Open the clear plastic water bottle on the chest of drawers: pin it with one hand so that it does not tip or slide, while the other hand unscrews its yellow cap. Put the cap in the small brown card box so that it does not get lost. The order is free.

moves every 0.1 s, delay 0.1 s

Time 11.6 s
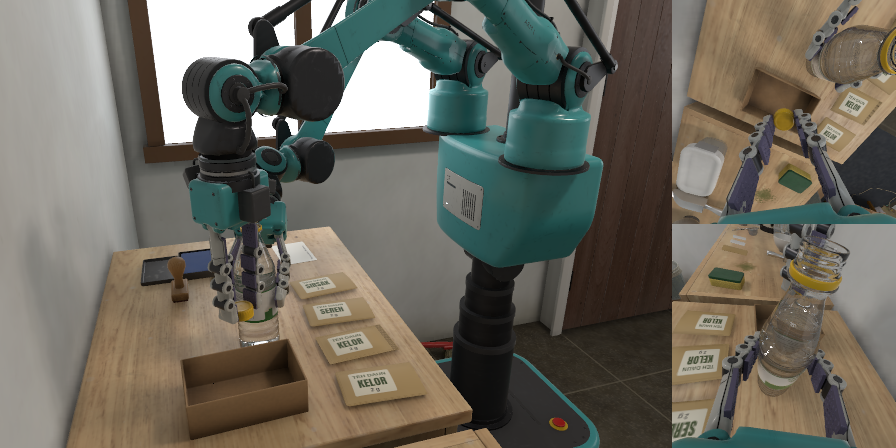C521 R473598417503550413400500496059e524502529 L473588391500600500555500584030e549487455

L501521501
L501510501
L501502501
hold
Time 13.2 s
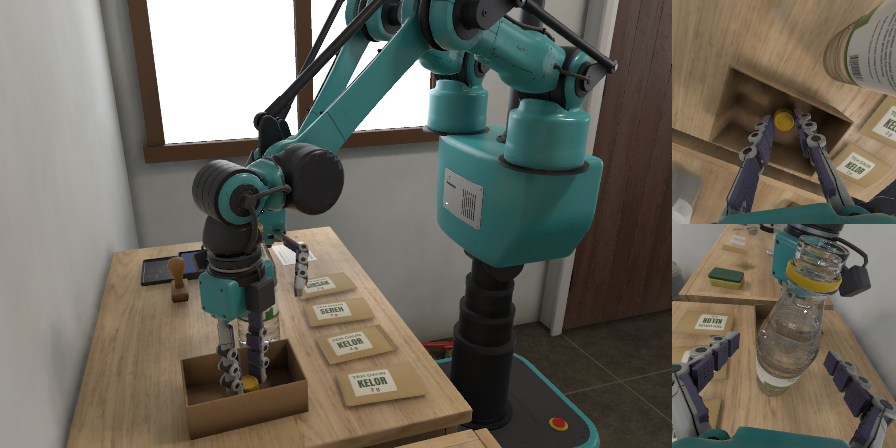C521 R473598417503550414400500496116e524502529 L473615390500600500555500584030e543502451

L500500501
hold
hold
L501498501500501500516
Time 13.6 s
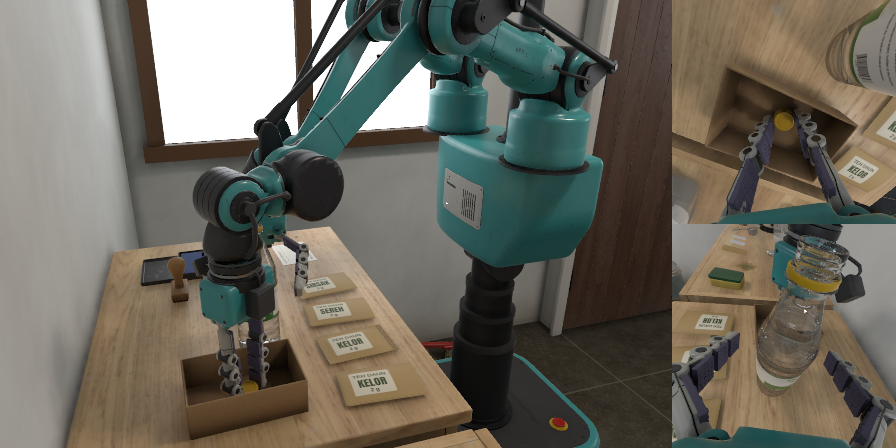C521 R473598417503550414400500496116e524502529 L473616390500600500555500584030e543504450

hold
hold
hold
hold
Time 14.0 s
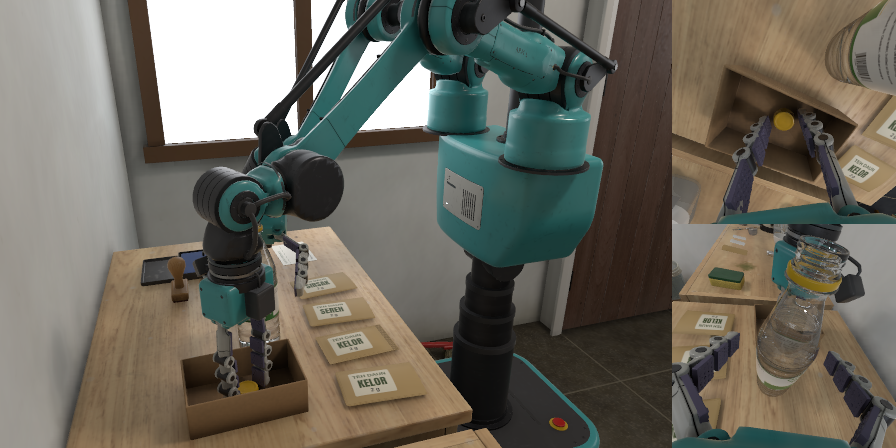C521 R473598417503550414400500496116e524502529 L473616390500600500555500583047e543504450

hold
R501495507 L500491502
R501491514 L500483502
R500484526 L501468502
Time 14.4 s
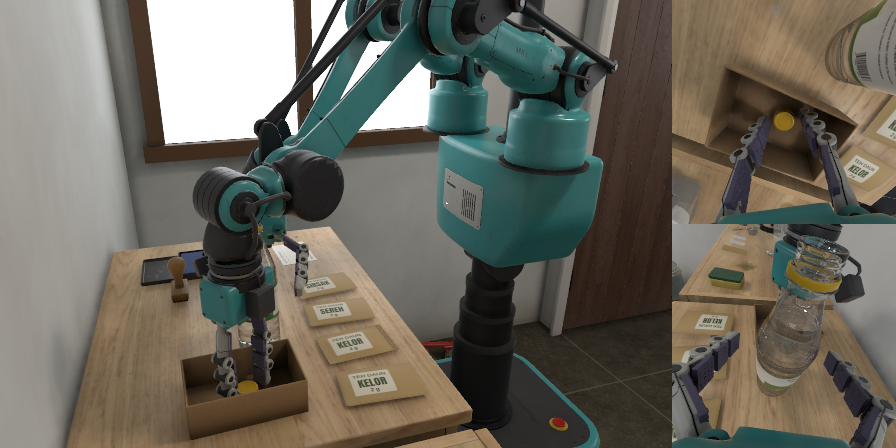C521 R473598418503550414400500496116e524502529 L473616390500600500555499583046e543503450

R500477537 L501455501
R499473545 L501445501
R500471549 L501440501
R499472547 L501443501
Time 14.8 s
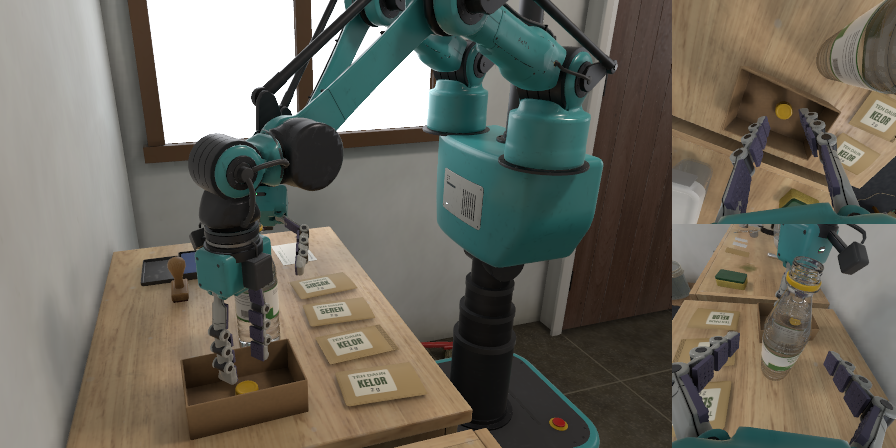C521 R473593427503550413400500496116e523493534 L473604390500600500555499583046e545496452

R499474542 L501449501
R500480532 L501460501
R500486523 L501472501
R501492513 L500484501
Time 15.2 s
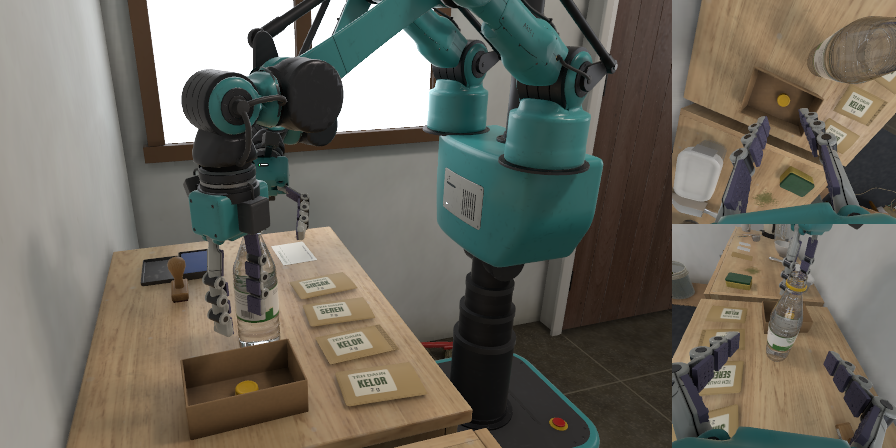C521 R472585441503550413400500496116e524483542 L473587390500600500555499583046e548487455

L500492501
hold
hold
hold
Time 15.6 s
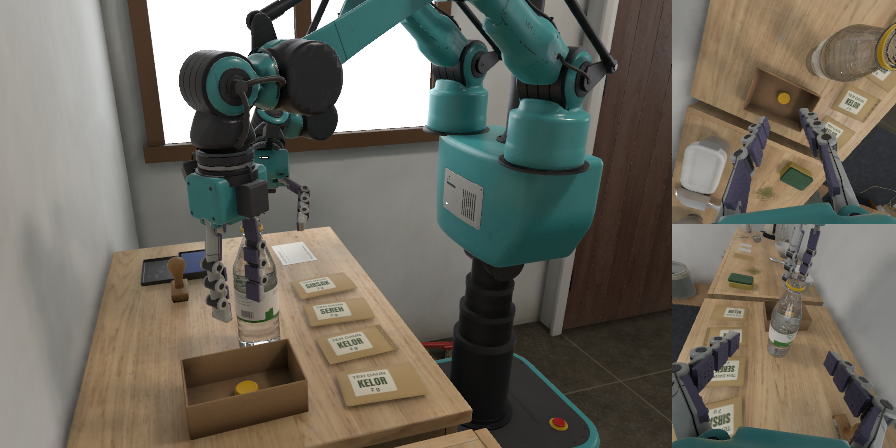C521 R472583444503550414400500496116e524481544 L473584390500600500555499583046e549485456

hold
hold
hold
hold
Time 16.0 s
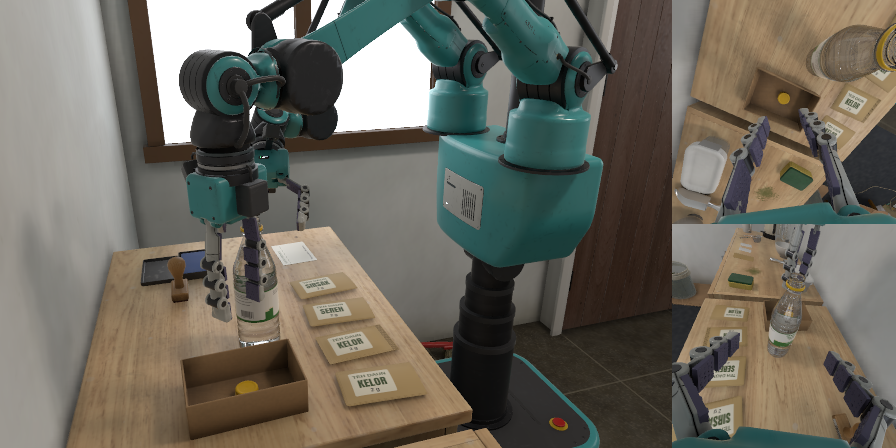C521 R472583444503550414400500496116e524481544 L473584390500600500555500583046e549485456

hold
hold
hold
hold
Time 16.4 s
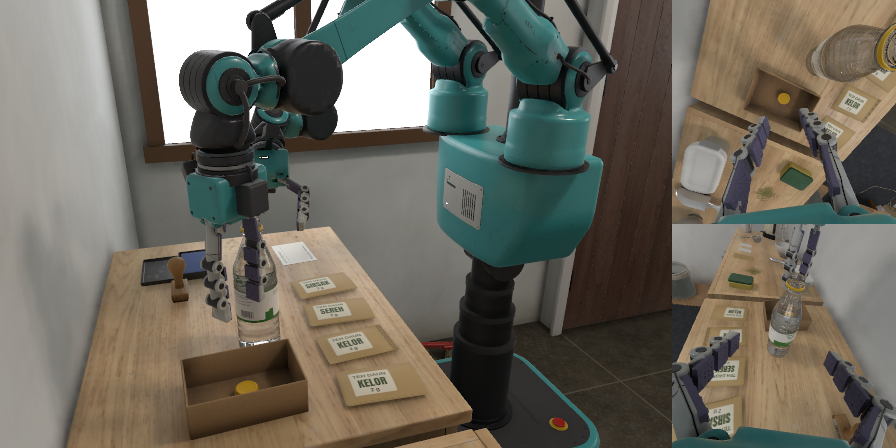C521 R472583444503550414400500496116e524481544 L473584390500600500555500583046e549485456

hold
hold
hold
hold
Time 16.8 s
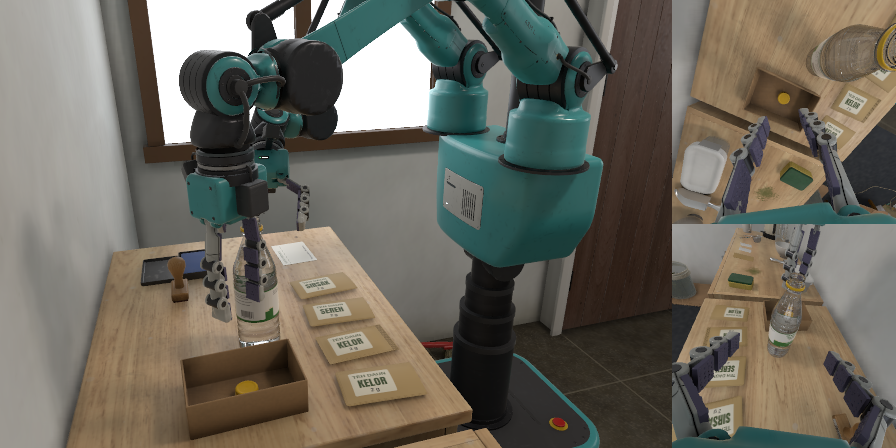C521 R472583444503550414400500496116e524481544 L473584390500600500555500583046e549485456

done
